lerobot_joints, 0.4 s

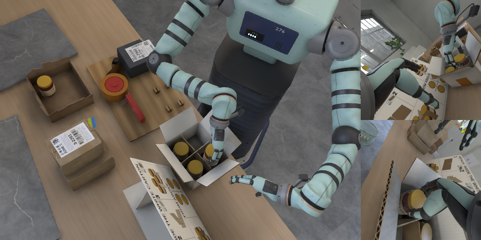R joints 59 25 -56 107 58 -105 81, 481 8 126, 6 -12 -99, 90 44 0, 45, tips 14 10 104, 18 69 105, 3 68 105. L joints 60 40 -22 65 135 -94 -36, 595 151 237, 4 -42 -91, -10 90 -42, 81, tips 13 10 103, 18 -89 104, 3 -89 105. Torso joints 237. Base. Camera 1031 52 1282, -46 -15 -88, -45 89 8
{"right_j1.pos": 59.1, "right_j2.pos": 25.4, "right_j3.pos": -56.4, "right_j4.pos": 106.9, "right_j5.pos": 58.5, "right_j6.pos": -105.2, "right_j7.pos": 81.2, "right_grip.pos": 56, "right_thumb_x.pos": 13.5, "right_thumb_y.pos": 10.4, "right_thumb_z.pos": 104.5, "right_index_x.pos": 18.4, "right_index_y.pos": 68.9, "right_index_z.pos": 105.3, "right_middle_x.pos": 3.1, "right_middle_y.pos": 67.5, "right_middle_z.pos": 105.0, "left_j1.pos": 59.9, "left_j2.pos": 39.7, "left_j3.pos": -21.7, "left_j4.pos": 65.2, "left_j5.pos": 134.5, "left_j6.pos": -93.9, "left_j7.pos": -35.9, "left_grip.pos": 100, "left_thumb_x.pos": 12.7, "left_thumb_y.pos": 10.3, "left_thumb_z.pos": 103.3, "left_index_x.pos": 17.8, "left_index_y.pos": -89.0, "left_index_z.pos": 104.3, "left_middle_x.pos": 3.4, "left_middle_y.pos": -89.5, "left_middle_z.pos": 105.3, "t1.pos": 237.5, "forward.pos": 0.0, "left.pos": 0.0, "turn_left.pos": 0.0}

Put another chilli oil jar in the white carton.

{"right_j1.pos": 55.7, "right_j2.pos": 24.7, "right_j3.pos": -59.3, "right_j4.pos": 103.5, "right_j5.pos": 51.1, "right_j6.pos": -98.0, "right_j7.pos": 78.3, "right_grip.pos": 38, "right_thumb_x.pos": 16.1, "right_thumb_y.pos": 44.5, "right_thumb_z.pos": 94.4, "right_index_x.pos": 16.7, "right_index_y.pos": 45.6, "right_index_z.pos": 100.4, "right_middle_x.pos": 3.2, "right_middle_y.pos": 54.7, "right_middle_z.pos": 101.9, "left_j1.pos": 59.9, "left_j2.pos": 39.7, "left_j3.pos": -21.7, "left_j4.pos": 65.2, "left_j5.pos": 134.5, "left_j6.pos": -93.9, "left_j7.pos": -35.9, "left_grip.pos": 100, "left_thumb_x.pos": 12.7, "left_thumb_y.pos": 10.2, "left_thumb_z.pos": 103.3, "left_index_x.pos": 17.8, "left_index_y.pos": -89.0, "left_index_z.pos": 104.3, "left_middle_x.pos": 3.4, "left_middle_y.pos": -89.4, "left_middle_z.pos": 105.3, "t1.pos": 237.6, "forward.pos": 0.0, "left.pos": -0.1, "turn_left.pos": 0.0}
